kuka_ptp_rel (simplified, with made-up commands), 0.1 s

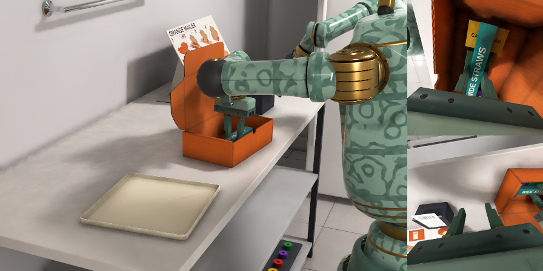R joints 127 65 -122 135 84 -71 82, 476 -237 131, 46 13 -88, -26 96 1, 45. L joints 95 11 -95 86 114 -99 16, 507 4 43, 0 -1 -100, 100 0 0, 27. Torso joints 234. Base. Camera -284 1415 632, 50 -79 -34, -84 -54 1

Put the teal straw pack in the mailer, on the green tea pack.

L: PTP_REL {A1 -0.03, A2 -0.10, A3 -0.03, A4 -0.09, A5 0.06, A6 -0.03, A7 -0.02}
L: GRIP(42.2)
